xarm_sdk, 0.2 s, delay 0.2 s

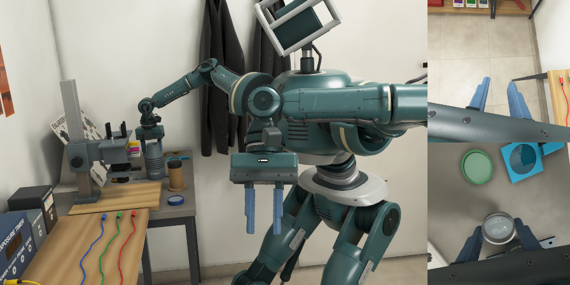R 218 -705 62, -2 -1 -100, -78 62 0, 54. L 497 354 239, 36 35 -87, 70 -71 0, 32. Base. Camera 884 834 562, -51 -81 -27, -83 55 -7
right.set_servo_cartesian([218.1, -704.6, 61.8, 179.8, -1.2, -128.4])
right.set_gripper_position(421)
left.set_servo_cartesian([496.6, 354.1, 238.5, 179.9, -29.8, 44.5])
left.set_gripper_position(245)
base.move(0.0, 0.0, 0.0)

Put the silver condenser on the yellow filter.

right.set_servo_cartesian([238.9, -689.6, 143.7, 179.8, -3.7, -111.8])
right.set_gripper_position(349)
left.set_servo_cartesian([496.5, 354.2, 238.4, 179.9, -29.9, 44.5])
